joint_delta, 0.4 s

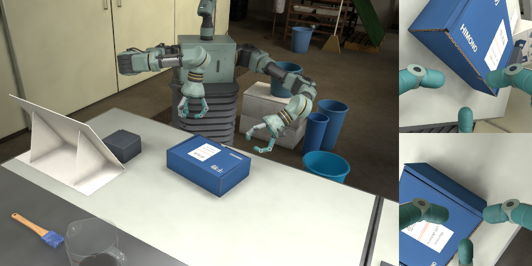R joints 103 30 -85 105 -135 132 76, 491 -147 171, 13 -15 -98, -63 75 -20, 42, tips 0 -28 132, 25 15 133, -25 15 133. L joints 78 34 -71 70 -81 77 -57, 620 77 114, 6 -81 -59, 43 -51 74, 50, tips 0 33 134, 29 -17 134, -28 -16 134. Torso joints 260. Base. Camera 1729 -330 803, -86 16 -49, 16 99 4

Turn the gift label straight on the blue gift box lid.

done
